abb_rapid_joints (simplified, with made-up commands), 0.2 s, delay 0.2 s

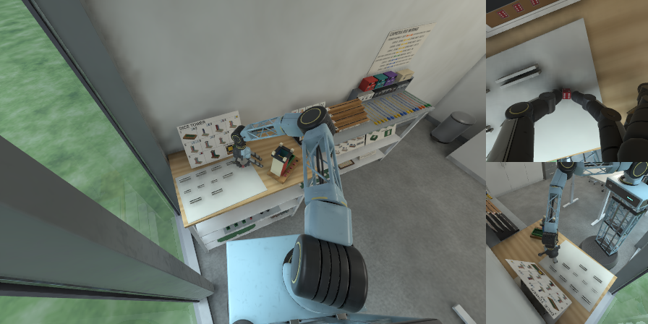R joints 20 87 52 80 103 -58 -32, 778 122 33, -5 -6 -100, -6 -100 6, 15, tips 0 -21 176, 30 123 158, 0 18 178, -30 124 158. Torso joints 755. Camera 14 196 1078, 60 -6 -80, -10 -100 0
MoveAbsJ [20.3,86.5,51.6,80.0,102.7,-57.6,-32.4], v10, fine, tool0;
g_MoveTo 14.8;
Set_thumb [0.0,-20.6,175.6];
Set_index [30.3,123.1,158.0];
Set_middle [0.0,17.6,177.6];
Set_ring [-30.3,124.0,157.7];
Set_torso [754.5];

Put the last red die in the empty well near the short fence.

MoveAbsJ [20.3,86.6,51.6,79.9,102.7,-57.6,-32.4], v10, fine, tool0;
g_MoveTo 0.0;
Set_thumb [0.0,-17.7,174.9];
Set_index [30.3,118.7,161.7];
Set_middle [0.0,12.3,176.0];
Set_ring [-30.3,118.5,163.1];
